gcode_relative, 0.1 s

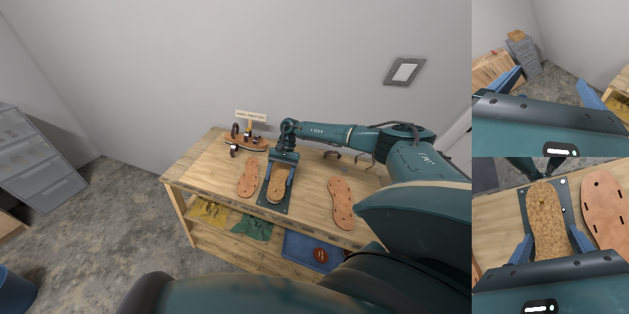R 418 -373 852, -34 36 -87, 73 69 0, 72. L 400 417 1234, 95 11 -29, -1 -92 -39, 110. Base. Head -26 40. Camera 106 -37 1325, 69 -33 -64, -43 -90 0

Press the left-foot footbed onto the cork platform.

T1 G91 G1 X1.3 Y0.3 Z10.0 A0.0 B0.0 C-1.0 S74.8
